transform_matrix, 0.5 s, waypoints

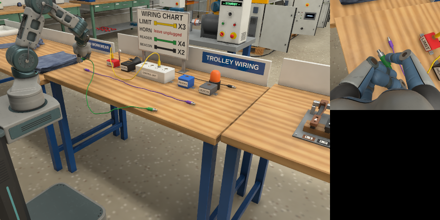R 591 262 977, 38 56 -74, 49 -80 -35, 0, tips 0 22 127, 13 0 156, 0 -18 95, -15 0 157. Base. Camera -477 -1098 1468, 73 50 -46, 57 -82 0
matrix: 0.784 0.494 0.377 0.591 0.232 -0.795 0.560 0.262 0.576 -0.352 -0.738 0.977; gripper: 0.000; thumb: 0.000 0.022 0.127; index: 0.013 0.000 0.156; middle: 0.000 -0.018 0.095; ring: -0.015 0.000 0.157
base: 0.000 0.000 0.000

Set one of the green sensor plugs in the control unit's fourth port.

matrix: 0.542 0.634 0.551 0.659 0.458 -0.773 0.439 0.125 0.705 0.014 -0.709 0.998; thumb: 0.000 0.028 0.120; index: -0.006 0.000 0.144; middle: 0.000 -0.023 0.097; ring: 0.006 0.000 0.145
